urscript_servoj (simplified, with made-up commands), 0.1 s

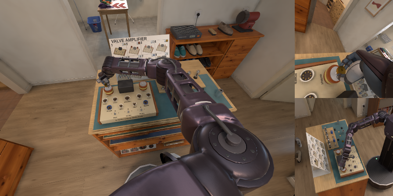R joints 75 31 -84 72 59 -51 34, 646 -109 129, 0 1 -100, 97 26 0, 19, tips 13 23 104, 20 55 106, 4 54 105, -9 35 47, -18 35 43. Torso joints 760. Base. Head -35 53. Camera 113 -44 614, 50 -34 -80, -57 -82 0
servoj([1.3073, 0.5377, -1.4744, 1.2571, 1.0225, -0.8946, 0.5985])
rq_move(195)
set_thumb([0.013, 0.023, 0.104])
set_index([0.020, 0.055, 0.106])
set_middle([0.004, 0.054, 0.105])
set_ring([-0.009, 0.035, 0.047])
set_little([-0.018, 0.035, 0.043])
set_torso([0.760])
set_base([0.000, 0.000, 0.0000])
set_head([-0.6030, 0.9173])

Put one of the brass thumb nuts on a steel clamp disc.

servoj([1.2953, 0.5528, -1.4636, 1.2662, 1.0358, -0.8675, 0.5866])
rq_move(241)
set_thumb([0.015, 0.044, 0.096])
set_index([0.018, 0.043, 0.102])
set_middle([0.004, 0.045, 0.101])
set_ring([-0.008, 0.035, 0.047])
set_base([0.000, 0.000, 0.0002])
